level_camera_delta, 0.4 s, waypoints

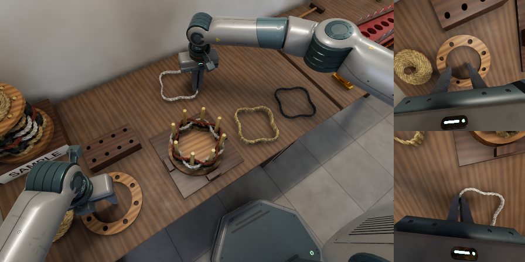R 33 670 538, 0 100 0, -97 0 -23, 6. L -237 657 95, 0 100 0, 94 0 33, 50. Base. Camera 701, 5 89 45, 100 -5 0

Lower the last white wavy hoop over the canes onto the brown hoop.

R521363427499486500494 L500500500 B500500500
